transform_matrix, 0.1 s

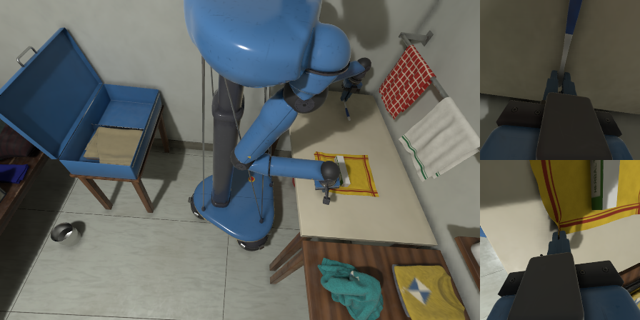R 344 -199 310, 34 21 -92, 94 0 34, 2. L 566 430 326, 1 0 -100, -100 0 -1, 12. Base. Camera -110 -730 1215, 6 58 -81, 99 4 10
right matrix: -0.072 0.939 0.335 0.344 0.978 0.000 0.209 -0.199 0.196 0.343 -0.919 0.310; gripper: 0.002
left matrix: 0.000 -1.000 0.006 0.566 -1.000 0.000 0.004 0.430 -0.004 -0.006 -1.000 0.326; gripper: 0.012
base: 0.000 0.000 0.000

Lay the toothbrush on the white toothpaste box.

right matrix: -0.070 0.939 0.336 0.344 0.978 -0.001 0.208 -0.199 0.196 0.343 -0.919 0.310; gripper: 0.000
left matrix: -0.001 -1.000 0.002 0.556 -1.000 0.001 0.002 0.389 -0.002 -0.002 -1.000 0.333; gripper: 0.007
